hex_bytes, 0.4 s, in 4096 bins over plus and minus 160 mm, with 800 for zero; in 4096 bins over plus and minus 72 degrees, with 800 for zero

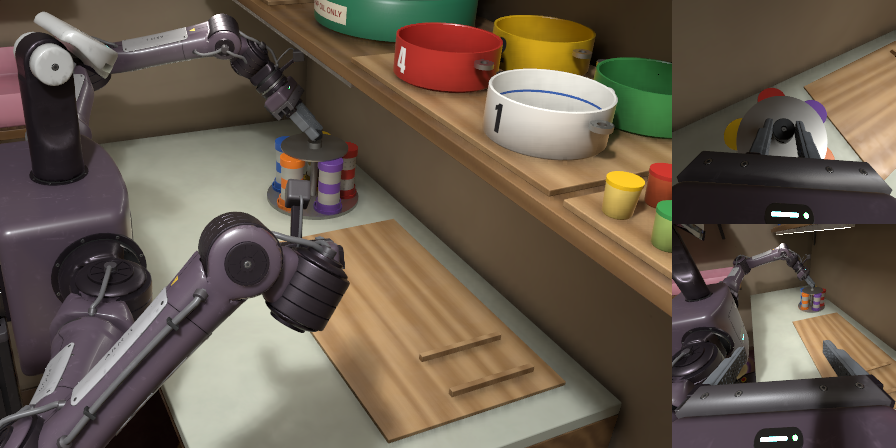R -51 500 799, -22 36 91, 97 0 23, 110. L -12 661 1558, 70 71 -12, -17 0 -99, 31. Base. Camera 827, 3 50 87, 100 -5 0

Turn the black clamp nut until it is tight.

7FD8047FE8008008000007F47F28075BB801A3A951800800800
